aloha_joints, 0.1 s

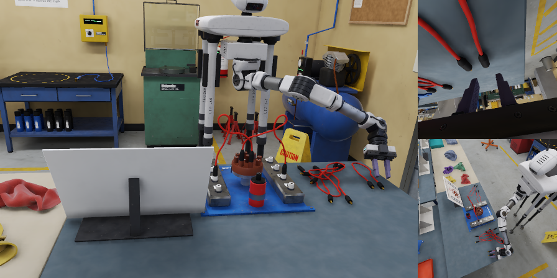R joints -22 96 -120 71 60 -80 -65, 773 448 55, 71 -18 -68, 23 97 -2, 32. Torso joints 672. Base. Camera 1870 -416 605, -93 14 -33, 14 99 4
[-0.382, 1.680, -2.099, 1.232, 1.053, -1.403, -1.132, 0.29, 0.672, 0.000, 0.000, 0.000]

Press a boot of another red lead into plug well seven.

[-0.373, 1.676, -2.100, 1.247, 1.039, -1.389, -1.123, 0.29, 0.672, 0.000, 0.000, 0.000]
